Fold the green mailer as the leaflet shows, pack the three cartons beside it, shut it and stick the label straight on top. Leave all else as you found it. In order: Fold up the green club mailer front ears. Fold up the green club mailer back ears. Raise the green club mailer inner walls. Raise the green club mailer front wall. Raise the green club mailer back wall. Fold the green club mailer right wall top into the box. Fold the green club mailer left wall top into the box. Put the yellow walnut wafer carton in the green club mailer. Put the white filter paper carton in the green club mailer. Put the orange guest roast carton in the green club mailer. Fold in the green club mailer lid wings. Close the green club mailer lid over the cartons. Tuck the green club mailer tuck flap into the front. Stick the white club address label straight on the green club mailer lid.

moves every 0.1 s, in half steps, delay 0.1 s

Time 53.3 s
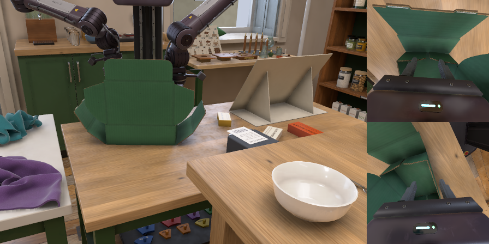C523 R446593527524597493526500597060e361508544 L498607513500600499501499400056e552490532

R396474467500596500500
R397480465500596500500
R400492459500596500500e461472538
R402502456500594500500e473478526
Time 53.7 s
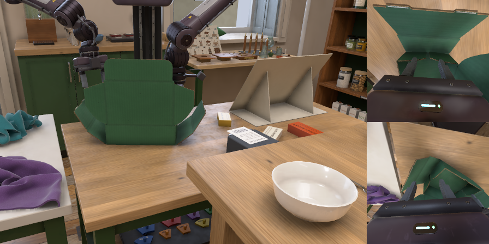C523 R423588519514597479584500555060e345501557 L498607513500600499501499400056e552490532

R401510451500580500500e480484523
R406520456500560500500e484488521
R429550467498534500500e493500517
R457574482e502514511
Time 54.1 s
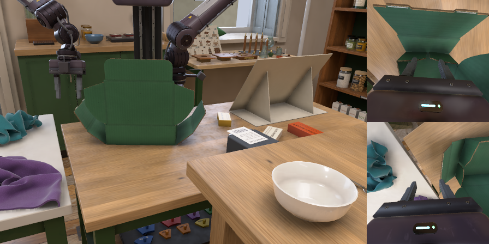C523 R402592509501597474600499503060e340497563 L498607513500600500501500400056e552490532

R479552494
R496518499
hold
hold
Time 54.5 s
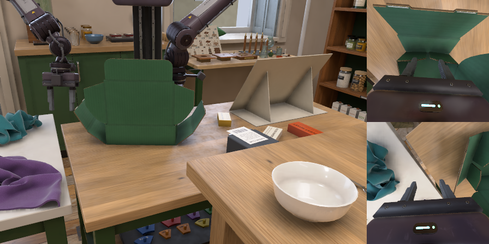C523 R397601508501596474600499501060e340499564 L498607513500600500501500400056e552490532

hold
hold
R505500497
hold
hold
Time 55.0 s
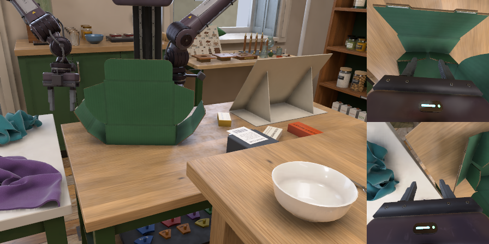C523 R398601507501596474600499502060e340499564 L498607513500600500501500400056e552490532

hold
R562494495502498502500
R619488493502496502500
R621482496498496502500e559542446
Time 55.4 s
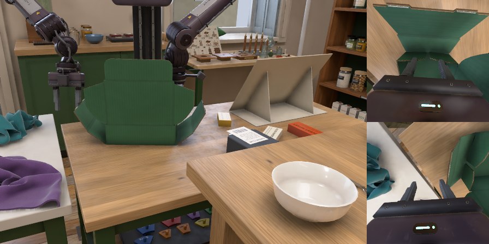C523 R406600507501597474600500503059e343502561 L498607513501600499501499400056e552490532

R596478497492498501500e548528460
R586482495488500500500e544528469
R580488496488500500500e545528474
R576498496486500499500e543526477
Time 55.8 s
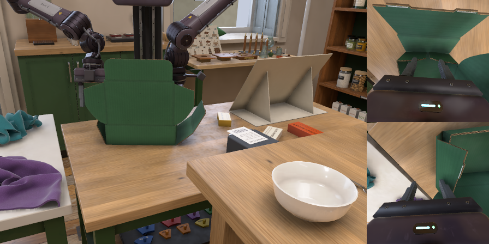C523 R427596506501595468600500504059e354509552 L498607512500600500501500400056e552490532

R568512494482500499492e538522483
R554534494482500499500e529514485
R540552493484500499487e528506483
R521562494486500499500
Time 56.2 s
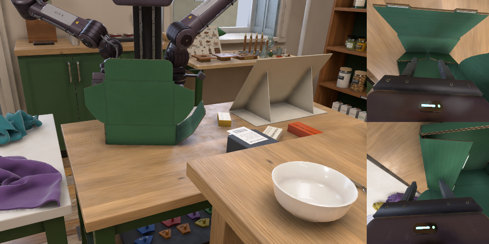C523 R440601505501590456600500503059e363514548 L498607512500600500501500400056e552490532

R505568495490498500489
R499566496494498499500
R498556500498500500490
R493536503
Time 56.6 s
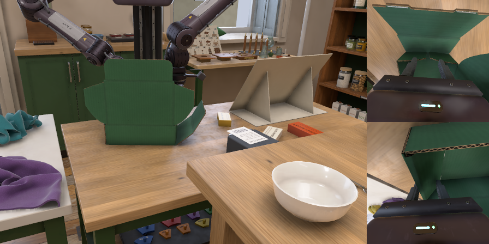C523 R442614504502587450600500504036e369515545 L498607512500600500501500400056e552490532

R491520502502498498467
R486506499
R488502500e494494497
R488500500e499496496
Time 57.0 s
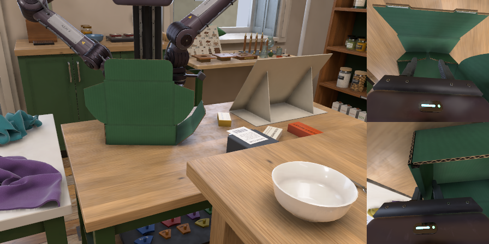C523 R440617504504587450600498504021e368515545 L498607512500600500501500400056e552490532

R492498501
R496498501
R502496500
R504496501500500502500
